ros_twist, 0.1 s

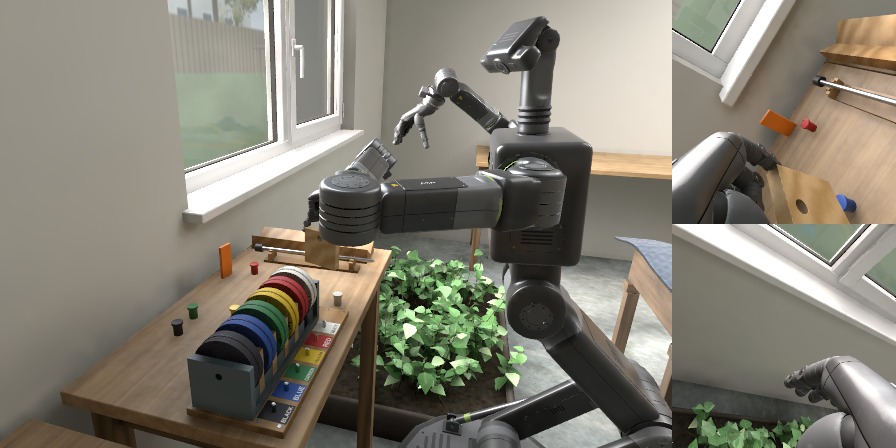R 330 -470 305, 0 0 -100, 91 -42 0, 96, tips 15 -12 123, 21 106 124, 4 106 125, -13 107 122, -28 104 102. L 457 85 166, 13 21 -97, -96 28 -7, 58, tips 15 2 124, 15 -98 126, 7 -45 63, -10 -43 56, -22 -42 51. Base. Camera 147 1033 534, 27 -91 -33, -96 -29 1

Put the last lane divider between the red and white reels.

right_twist: {linear: {x: 0.000, y: 0.000, z: 0.000}, angular: {x: 0.00, y: 0.00, z: 0.00}}
right_gripper: {position: 0.096}
right_thumb: {thumb_x: 0.000, thumb_y: 0.000, thumb_z: 0.000}
right_index: {index_x: 0.000, index_y: 0.000, index_z: 0.000}
right_middle: {middle_x: 0.000, middle_y: 0.000, middle_z: 0.000}
right_ring: {ring_x: 0.000, ring_y: 0.000, ring_z: 0.000}
right_little: {little_x: 0.000, little_y: 0.000, little_z: 0.000}
left_twist: {linear: {x: 0.019, y: 0.202, z: 0.125}, angular: {x: 0.03, y: 0.01, z: 0.29}}
left_gripper: {position: 0.043}
left_thumb: {thumb_x: 0.000, thumb_y: 0.000, thumb_z: 0.000}
left_index: {index_x: 0.000, index_y: 0.000, index_z: 0.000}
left_middle: {middle_x: 0.000, middle_y: 0.000, middle_z: 0.000}
left_ring: {ring_x: 0.000, ring_y: 0.000, ring_z: 0.000}
left_little: {little_x: 0.000, little_y: 0.000, little_z: 0.000}
cmd_vel: {linear: {x: 0.000, y: 0.000}, angular: {z: 0.00}}
